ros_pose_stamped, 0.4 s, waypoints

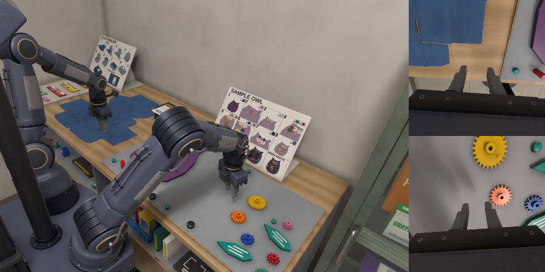R 498 -312 91, 9 -2 -100, -30 -95 0, 30. L 375 332 112, 0 0 -100, 0 -100 0, 38. Base. Camera -141 -694 799, 65 53 -55, 67 -74 7
right_pose: {position: {x: 0.4983, y: -0.3120, z: 0.0908}, orientation: {x: 0.988, y: -0.150, z: 0.044, w: 0.005}}
right_gripper: {position: 0.0298}
left_pose: {position: {x: 0.3749, y: 0.3316, z: 0.1120}, orientation: {x: -1.000, y: 0.001, z: 0.001, w: 0.000}}
left_gripper: {position: 0.0384}
base: {forward: 0.0000, left: 0.0000, turn_left: 0.000}

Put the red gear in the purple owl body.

right_pose: {position: {x: 0.4526, y: -0.4534, z: 0.0905}, orientation: {x: 0.987, y: -0.161, z: 0.016, w: 0.003}}
left_pose: {position: {x: 0.3750, y: 0.3313, z: 0.1122}, orientation: {x: -1.000, y: 0.001, z: 0.001, w: 0.000}}
base: {forward: 0.0001, left: -0.0001, turn_left: 0.000}
